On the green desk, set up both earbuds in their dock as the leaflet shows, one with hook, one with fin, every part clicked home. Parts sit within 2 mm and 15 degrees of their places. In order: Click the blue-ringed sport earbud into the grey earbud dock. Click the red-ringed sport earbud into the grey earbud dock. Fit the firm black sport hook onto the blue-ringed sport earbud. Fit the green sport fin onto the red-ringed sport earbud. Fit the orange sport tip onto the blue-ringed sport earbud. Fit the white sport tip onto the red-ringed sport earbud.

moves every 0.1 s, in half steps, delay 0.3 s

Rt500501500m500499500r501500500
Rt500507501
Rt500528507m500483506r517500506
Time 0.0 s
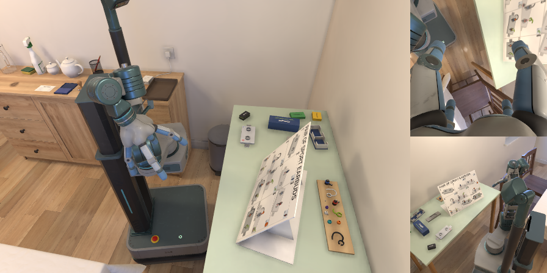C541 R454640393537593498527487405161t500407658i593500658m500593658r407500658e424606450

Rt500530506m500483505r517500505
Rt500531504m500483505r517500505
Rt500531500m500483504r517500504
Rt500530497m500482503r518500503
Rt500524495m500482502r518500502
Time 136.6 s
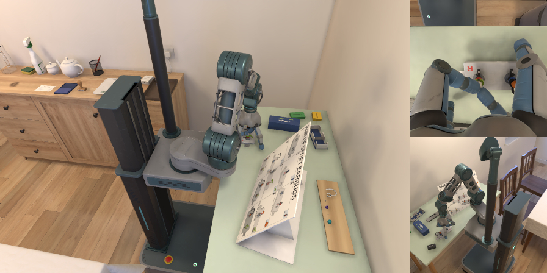C541 R543706485500600501584500554000t500491626i597500656m500509626r403500656e519591439

hold
Rt500499500i503500499m500500499r497500499
Rt500495501i513500493m500505501r487500493
Rt500491502i518500489m500510502r485500491
Rt500490501i523500484m500511502r477500484
Ri516500488
Rt500497500i510500491
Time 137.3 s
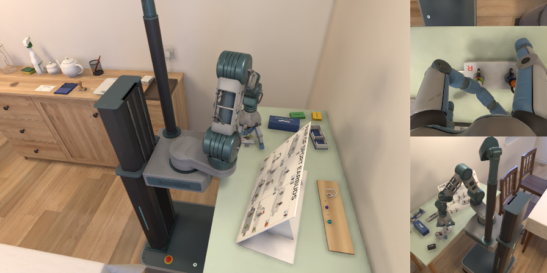C541 R543706485500600501584500554000t500490626i601500655m500509625r399500655e519591439

hold
Ri502500498r498500498
hold
Ri500500501
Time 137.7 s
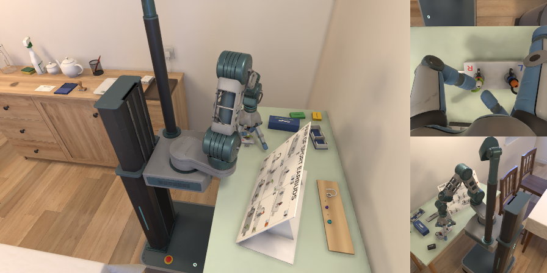C541 R543706485500600501584500554020t500480627i622500640m500519627r378500640e519591439

Ri501500500
hold
hold
R499480499503500494500t500488501m500512500
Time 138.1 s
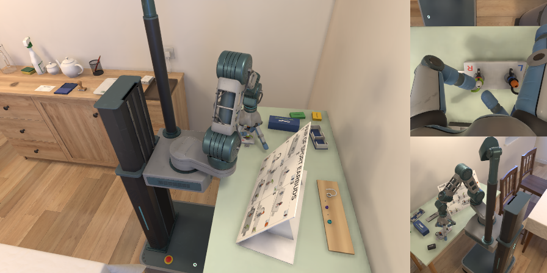C541 R543706485500600501584500554020t500480627i624500638m500520627r376500638e519591439

R499458499505500491500t500480516m500522521
R497430497509500487500t500470529m500528528
R499412499510500482500t500465526m500534525
R501400501513500480500t500461514m500539513
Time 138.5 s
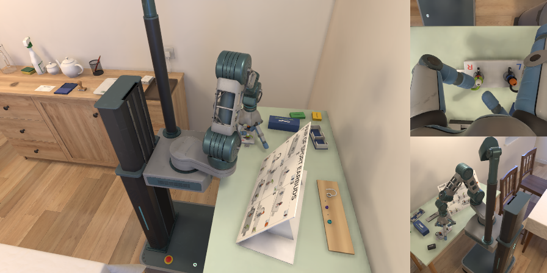C541 R543703485502600502584497554031t500474628i625500638m500525628r376500638e518590437

R506400503513500480500t500462504m500544505
R507410504510500482500t500474501m500535501
R504424504508500485500
R502444504506500487500t500492499
